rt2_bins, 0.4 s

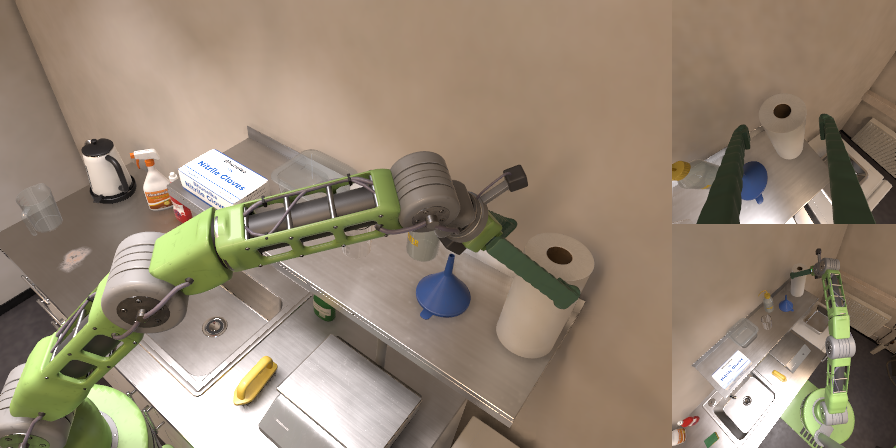R 728 -560 238, 64 -35 -68, -48 -88 0, 140. Camera 86 -676 858, 55 47 -69, 65 -76 0

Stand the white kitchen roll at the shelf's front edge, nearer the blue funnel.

0 156 113 89 128 128 128 1
